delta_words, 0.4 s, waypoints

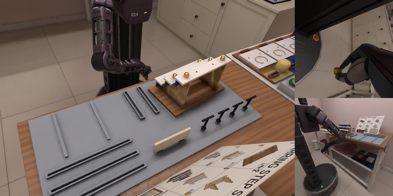R 62 842 1004, 42 91 -3, 8 0 100, 5, tips 13 27 105, 13 52 106, 5 37 56, -8 34 50, -18 34 45. Base. Camera 1399, 5 72 69, 100 -8 0

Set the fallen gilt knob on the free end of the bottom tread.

R right 32 up 139 near 76 cw 1 close 5t500507498i501493498m500500501r500500500l500500500 B500500500
